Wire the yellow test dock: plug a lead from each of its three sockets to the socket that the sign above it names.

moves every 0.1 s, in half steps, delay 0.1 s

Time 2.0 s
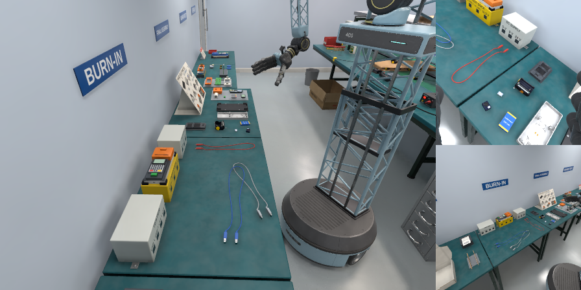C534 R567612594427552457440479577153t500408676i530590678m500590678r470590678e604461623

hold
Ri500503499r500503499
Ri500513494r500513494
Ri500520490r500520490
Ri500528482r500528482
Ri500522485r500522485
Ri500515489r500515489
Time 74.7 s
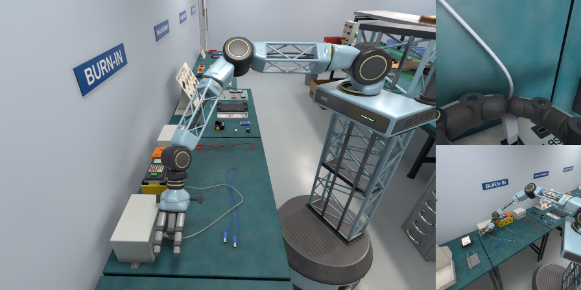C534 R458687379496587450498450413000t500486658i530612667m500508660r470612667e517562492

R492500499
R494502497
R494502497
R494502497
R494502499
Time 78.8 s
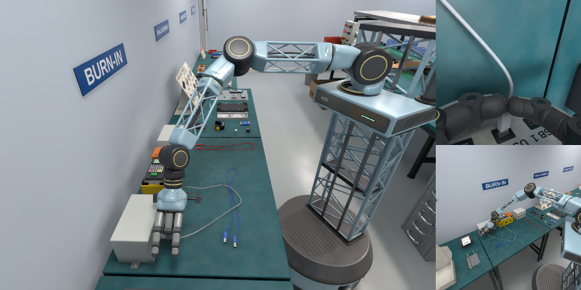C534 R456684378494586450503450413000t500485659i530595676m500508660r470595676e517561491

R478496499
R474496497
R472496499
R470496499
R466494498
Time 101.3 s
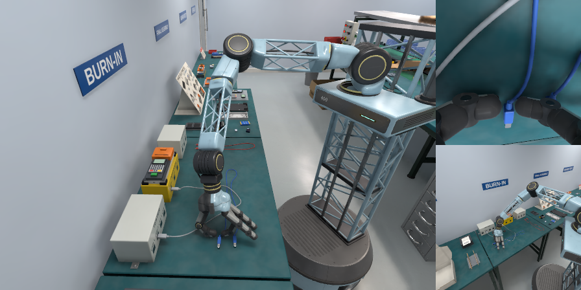C534 R497692385512593465599485492013t500481657i530625657m500517660r470625657e517560499

Rt500504501m500495500
R502502498m500495500
Rt500503501m500495500
Rt500504500m500495500
Rt500499500m500495500
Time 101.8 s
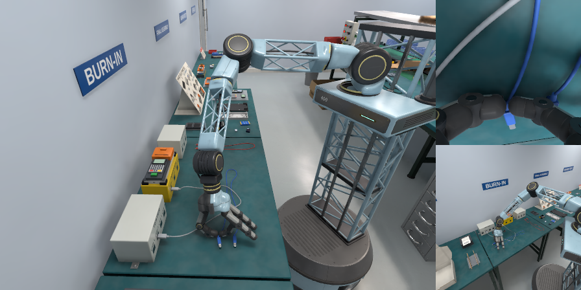C534 R497692384512593465599485492001t500485658i530625657m500510660r470625657e517560498

Rt500501499i500499501m500497498r500499501
Rt500502499i500496503m500496497r500496503
Ri500495505r500495505
Ri500494505r500494505
Ri500492506r500492506
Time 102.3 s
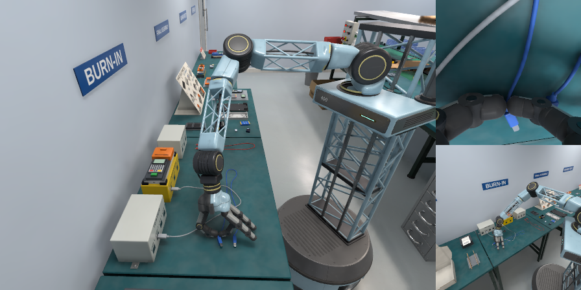C534 R497692384512593465599485492000t500486658i530621660m500508661r470621660e517560498

Ri500494505r500494505
Ri500495504r500495504
R498504496504504498500i500496503r500496503
R495504491506510499500i500499500r500499500
R491504489510508499500
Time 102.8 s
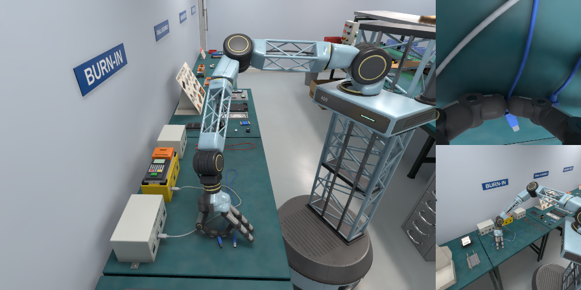C534 R497692384512593466598484491000t500486658i530614666m500509661r470614666e517560498

R489504489510502499500i500499500r500499500e499500472
R487504488510498499500
R487504490510498499500
R487504488510498501500
R487502488510498501500
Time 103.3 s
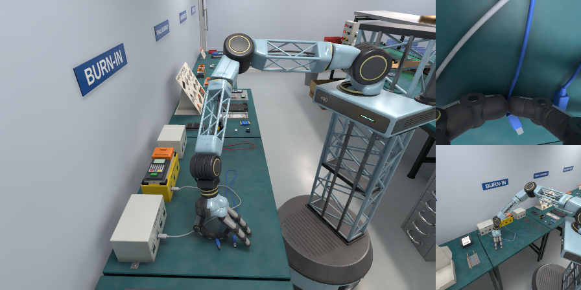C534 R495692382511596473598485487000t500487657i530612667m500509660r470612667e517559490

R487504488510498499500
R487504488510500499500
R489504489510500499500i500499501r500499501
R487504490510498501500
R487504490508498501500
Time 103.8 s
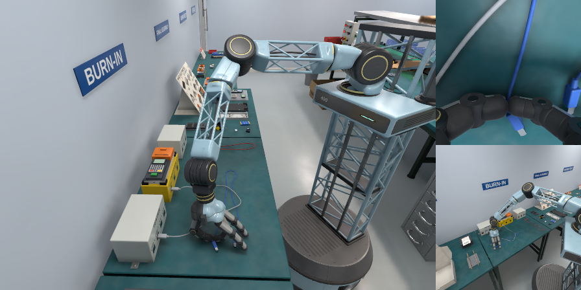C534 R492692380512598482598486487000t500487657i530611667m500509660r470611667e517559482

R487504490506498501500
R487504490506500501500
R487504490506500501500
R487504490506500499500
R485504490506500499500
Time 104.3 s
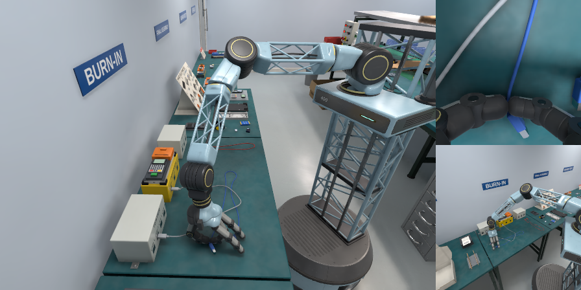C534 R489693378511599487598487487000t500488657i530611668m500509660r470611668e517559476

R487504488
R487502488504500500500
R493496493
R494488497
R498478500502500500500
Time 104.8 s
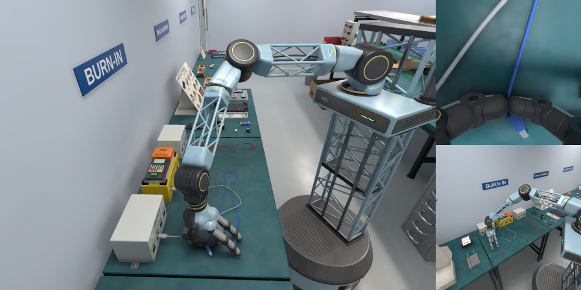C534 R486692376512599491598487487000t500487657i530611668m500509660r470611668e518561471

R500470500
R500478498e500492504
hold
R500500502
hold
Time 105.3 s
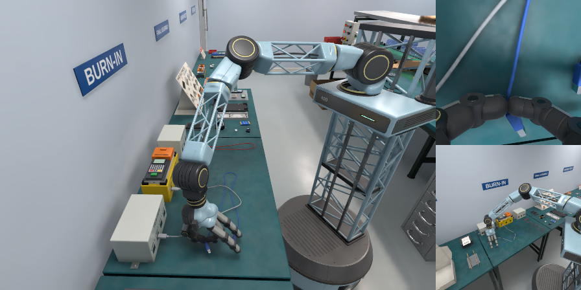C534 R486688376512599492598487487000t500487658i530611668m500508660r470611668e518558472

R504496500
R520482502
R540468505
R567460510500504500500
R585466514500508502500
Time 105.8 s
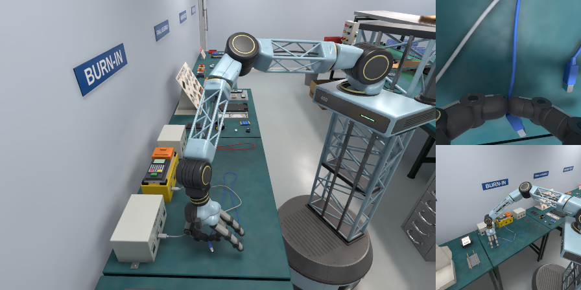C534 R490685376512599492598487487000t500487658i530611668m500508660r470611668e518554473

R599480513500510502500e511434511
R603492514502512502500e512444499
R605498514502512500500e515444490
R605498514502512502500e518442480
R605498514502512502500e519446474
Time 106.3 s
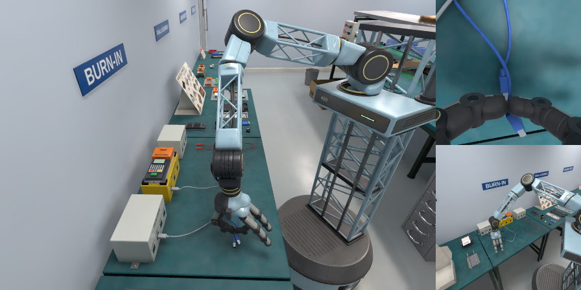C534 R514680380508599491597490477000t500487658i530611668m500508660r470611668e521537474

R603500514502514502500
R603500514500512500500
R603500514502512500500e528452453
R601506514502510500500e526462447
R595514511502506500500e525474444
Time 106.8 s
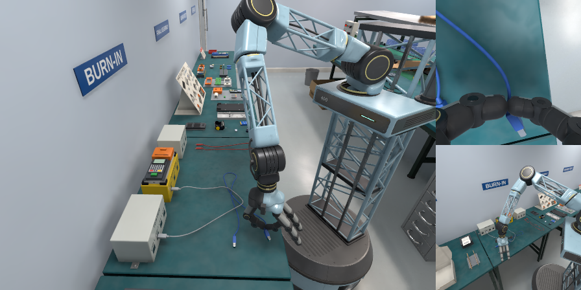C534 R540680384505599491594492467000t500487658i530611668m500508660r470611668e528522464

R575532511500502500500e514500449
R549546508e503524458
R526548505e493534473
R512540501
R504522500
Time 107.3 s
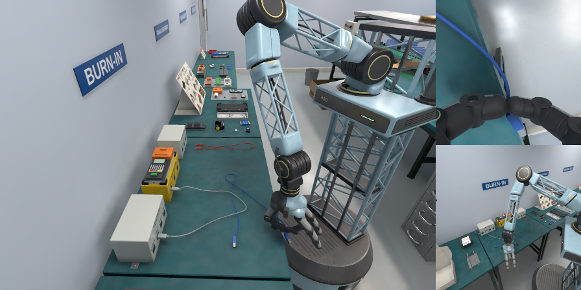C534 R557688386504600491593493464000t500487658i530611668m500508660r470611668e531523452

R502508500500500500500
hold
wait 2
R500502500
R500504500
R500506500
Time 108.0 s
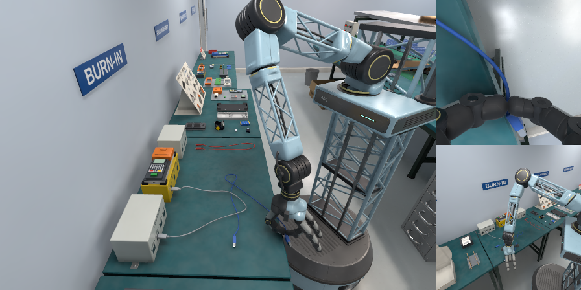C534 R557691386504600491593493464000t500487658i530611668m500508660r470611668e530525451

R500504500
R500504500
R500504500
R500506500
R500506500
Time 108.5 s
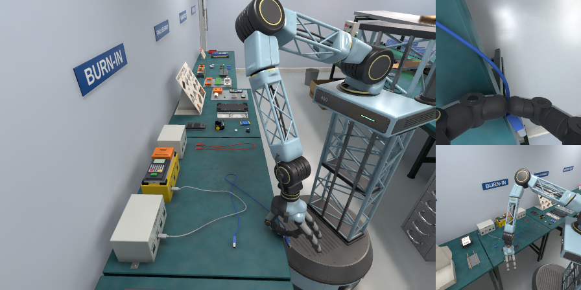C534 R557692386504600491593493464000t500487658i530611668m500508660r470611668e530527450

R500500500
hold
hold
hold
hold
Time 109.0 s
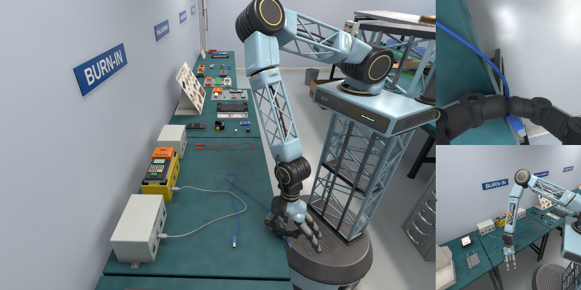C534 R557693386504600491593493464000t500487657i530611668m500508660r470611668e530526450

hold
R496500500
R492500499
R490500499i500501499r500501499
R490500499i500502499m500497499r500502499
R490500497i500502498r500502498
R490500497i500502499r500502499
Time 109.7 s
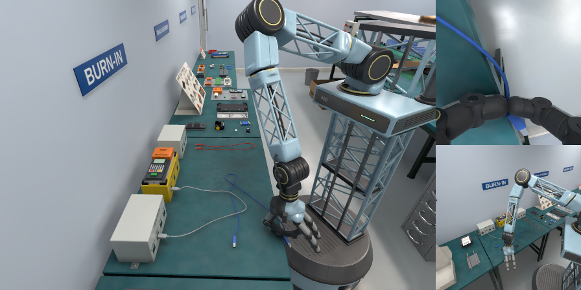C534 R556693386504600491593493464000t500487657i530611667m500509660r470611667e530527451

R490498497i500502499r500502499
R488498497i500502499r500502499
R488500497i500501499r500501499
R488500497
R487500494i500501499r500501499
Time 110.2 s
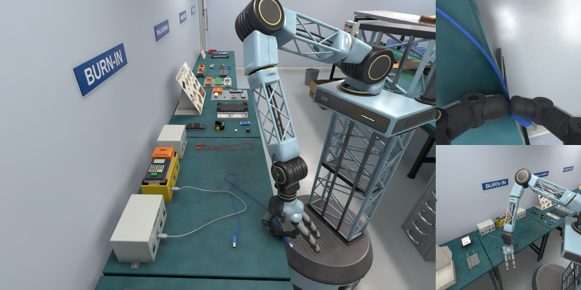C534 R555692385504600491593493464000t500488657i530614665m500511661r470614665e530526451

R487502494
R485504492
R483504492
R481504492
R485504494
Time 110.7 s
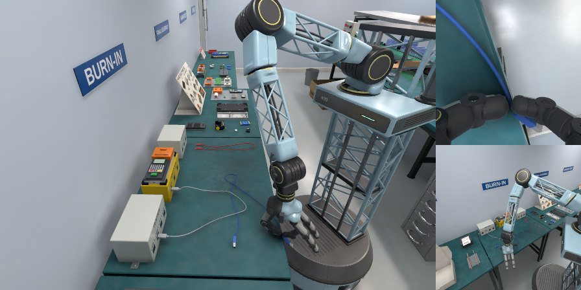C534 R553692385504599491593493464000t500488657i530615665m500511662r470615665e529527452

R486502496
R490498497
R494492499
R498484500
R500476500
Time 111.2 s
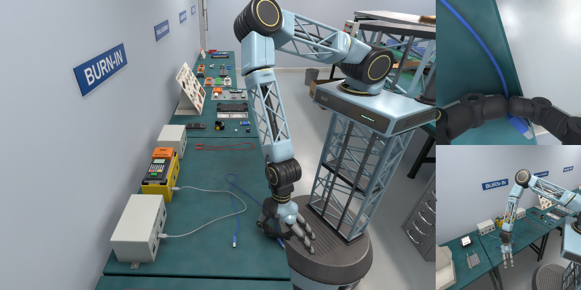C534 R550692384504600491593493464000t500487657i530615665m500508661r470615665e529527453

R502474500
hold
R500494500
hold
hold
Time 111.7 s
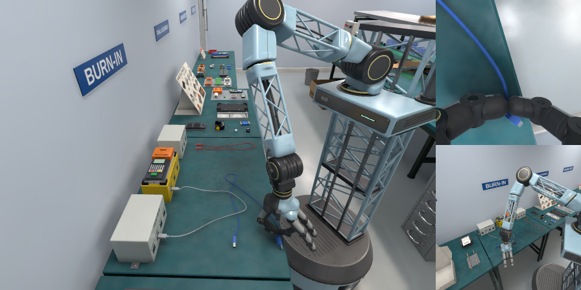C534 R550688384504600491593493464000t500487658i530615665m500508661r470615665e530524454

hold
hold
R494490501496504504500e503486506
R488480503489506509500e509470511
R485472504487508511500e513462514
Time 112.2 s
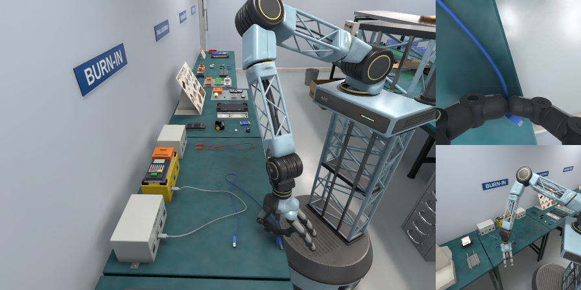C534 R549687384503599490593493463000t500487658i530615665m500508661r470615665e530523455

R487474505487508511500
R486474502487508511500
R488476503487506509500
R492484503491504505500
hold
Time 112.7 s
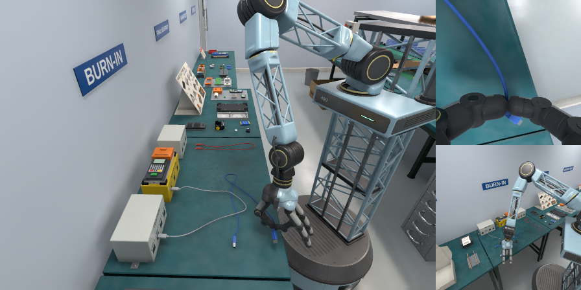C534 R546680384494598479590497457000t500487658i530615665m500508661r470615665e531516460

hold
hold
R500498500
hold
hold
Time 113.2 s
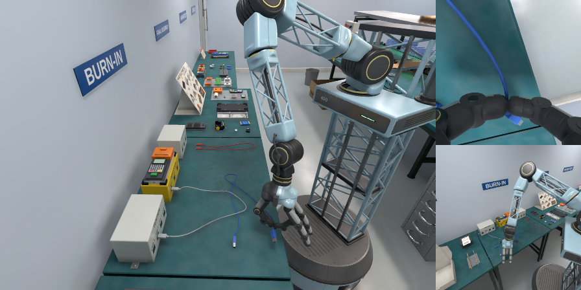C534 R545680384493597477590497457000t500487658i530615665m500508661r470615665e531516462

hold
hold
R484514496498502496500
R471530491497504490500
R465542490497504488500
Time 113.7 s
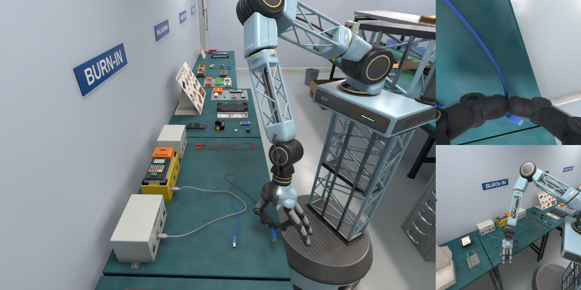C534 R544680384493597477590496456000t500487658i530615665m500508661r470615665e531517462

R473546491499504488500
R485540494499502492500
R492532497
hold
hold
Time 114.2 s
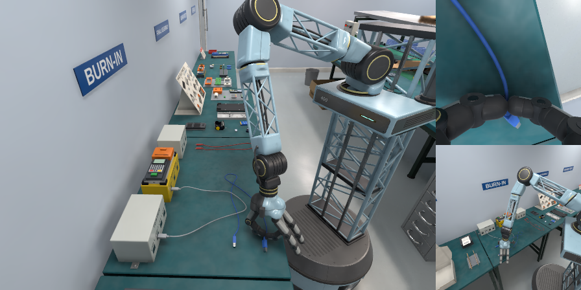C534 R539691382501597476588488454000t500487658i530615665m500508661r470615665e528525459

R500500500t500498500i500503498m500500499r500503498
Rt500495500i500507495m500506499r500507495
Rt500492500i500509493m500510499r500509493
Rm500510500
Ri500503497r500503497
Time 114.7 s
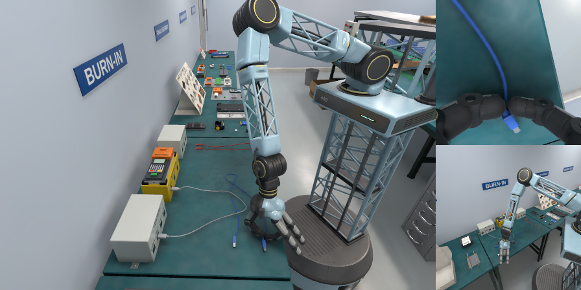C534 R539691382501597476588488454006t500483658i530621660m500512660r470621660e528525459

hold
Ri500501499r500501499
R500498500i500503497r500503497
R500486500i500504496r500504496
R500472500i500503498r500503497
